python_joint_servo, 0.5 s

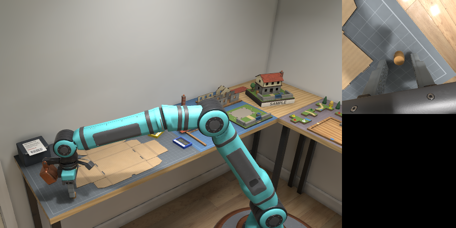R joints -60 27 76 0 76 1, 486 748 37, 0 0 -100, -86 50 0, 41. Base. Camera -553 1078 942, 69 -55 -47, -61 -79 3
arm.servo_j([-1.053, 0.476, 1.327, 0.001, 1.334, 0.011])
arm.gripper.move(0.041)
base.move(0.000, 0.000, 0.000)

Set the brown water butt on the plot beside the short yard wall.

arm.servo_j([-1.053, 0.481, 1.355, 0.001, 1.301, 0.011])
